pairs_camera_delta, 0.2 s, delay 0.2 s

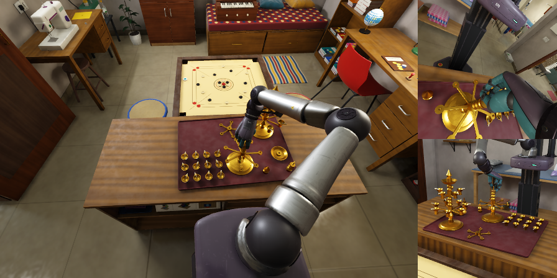R 174 25 873, 1 59 81, -46 72 -52, 0, tips 28 51 118, 27 56 125, 3 57 126, -10 43 56, -22 42 51. Base. Head -6 54. Camera 1713, 0 -58 -81

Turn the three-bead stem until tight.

position x=-2 y=-4 z=+6 rotation rx=+0.9 ry=+20.7 rz=+28.9 thumb thumb_x=-9 thumb_y=+15 thumb_z=-8 index index_x=-6 index_y=-17 index_z=-7 middle middle_x=+2 middle_y=-17 middle_z=-9 ring ring_x=+0 ring_y=+0 ring_z=+0 little little_x=+1 little_y=+0 little_z=+0 | base forward=+0 left=+0 turn_left=+0.0 | head pan=+0.0 tilt=-0.1
